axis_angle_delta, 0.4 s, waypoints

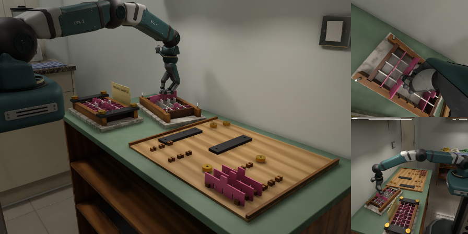R 663 235 913, -61 18 -77, 72 -27 -64, 0, tips 37 58 116, 20 45 119, 5 40 110. Base. Camera -95 -826 1254, 58 74 -33, 78 -62 -1

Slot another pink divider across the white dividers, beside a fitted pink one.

position: 0.0 0.0 -0.8; rotation: -0.13 0.00 -0.99 0.5; thumb: -0.6 0.2 0.0; index: 0.0 -0.1 0.0; middle: 0.0 0.0 0.0
